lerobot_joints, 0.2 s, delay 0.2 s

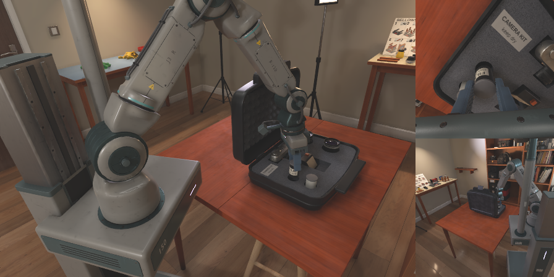R joints -51 36 -12 111 9 26 14, 450 326 851, 14 5 -99, -34 94 0, 33. Torso joints 506. Base. Camera 420 -395 1342, -30 82 -49, 95 30 -7
{"j1.pos": -51.2, "j2.pos": 36.3, "j3.pos": -12.3, "j4.pos": 110.8, "j5.pos": 8.9, "j6.pos": 25.7, "j7.pos": 14.1, "grip.pos": 30, "t1.pos": 505.8, "forward.pos": 0.0, "left.pos": 0.0, "turn_left.pos": 0.0}

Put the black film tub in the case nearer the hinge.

{"j1.pos": -50.4, "j2.pos": 38.8, "j3.pos": -11.4, "j4.pos": 111.0, "j5.pos": 9.5, "j6.pos": 22.8, "j7.pos": 13.8, "grip.pos": 27, "t1.pos": 505.9, "forward.pos": 0.0, "left.pos": 0.0, "turn_left.pos": 0.0}
